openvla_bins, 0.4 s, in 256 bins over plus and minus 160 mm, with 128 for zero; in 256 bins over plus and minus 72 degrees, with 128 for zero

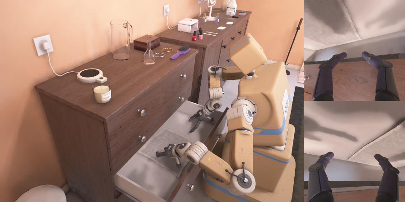R 266 167 1477, -58 66 48, -11 52 -85, 107, tips 0 -62 147, 0 61 147. L 55 271 1175, -44 19 88, -82 30 -48, 38, tips 0 27 146, 0 -27 147. Camera 1020, 1 -84 -55

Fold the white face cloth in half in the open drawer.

95 126 138 130 117 130 164 128 135 127 128 115 128 107 149 165 128 143 138 77 128 128 128 128 128 128
